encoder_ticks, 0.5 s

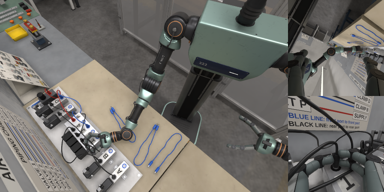R joints 19 9 45 76 48 28, 626 -502 899, 64 -77 -2, -76 -64 10, 6, tips 0 -12 128, 12 12 131, -12 11 131. L joints -14 50 115 -62 86 27, 301 188 1059, -23 -91 -34, 93 -10 -36, 126, tips 0 75 145, 12 -74 147, -12 -74 147. Torso joints 803. Base. Camera 693 -143 1780, -48 -18 -86, -39 92 2
2268,2147,2564,2916,2593,2362,6,0,-12,128,12,12,131,-12,11,131,1885,2619,3362,1339,3028,2353,126,0,75,145,12,-74,147,-12,-74,147,803,0,0,2048

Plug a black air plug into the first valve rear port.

2287,2140,2495,2873,2608,2420,0,0,3,117,12,-5,121,-12,-6,121,1892,2610,3359,1333,3035,2360,126,0,75,145,12,-74,147,-12,-74,147,803,0,0,2048
